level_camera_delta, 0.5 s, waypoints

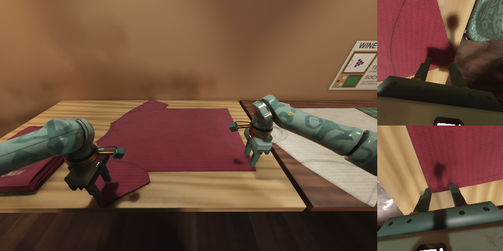R 237 420 376, 1 100 0, 0 0 100, 46. L -269 413 250, 0 100 0, -1 0 -100, 46. Base. Head 0 36. Camera 462, 0 58 81, 100 0 0

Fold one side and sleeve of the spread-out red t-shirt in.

R502526496 L500527499 B500500500
